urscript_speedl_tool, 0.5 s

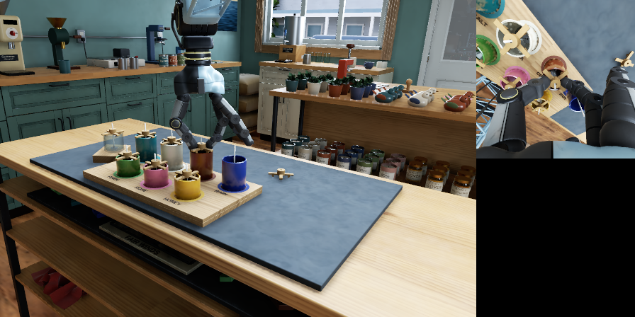R -81 242 837, 3 100 0, 98 -3 17, 19, tips 0 -23 176, 30 106 171, 0 20 178, -30 109 169. Camera 365, 1 32 95, 100 -3 0

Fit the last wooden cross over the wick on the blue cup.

speedl(in_tool([0.000, 0.004, -0.070, 0.00, 0.00, 0.09]), a=5)
rq_move(186)
set_thumb([0.000, -0.021, 0.000])
set_index([0.000, 0.022, -0.018])
set_middle([0.000, 0.021, -0.001])
set_ring([0.000, 0.026, -0.019])
